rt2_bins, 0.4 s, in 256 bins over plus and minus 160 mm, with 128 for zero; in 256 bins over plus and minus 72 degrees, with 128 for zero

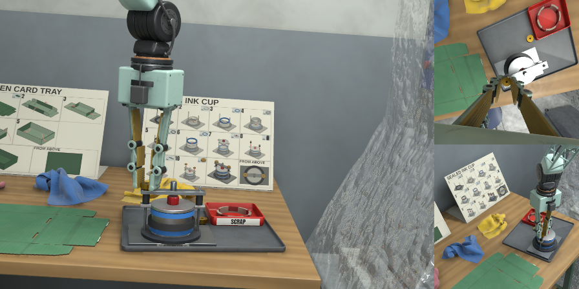R 641 -473 143, 0 0 -100, -37 -93 0, 26. Camera -554 -596 451, 98 -2 -18, -1 -100 7

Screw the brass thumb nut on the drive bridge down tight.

0 128 128 128 127 128 123 196
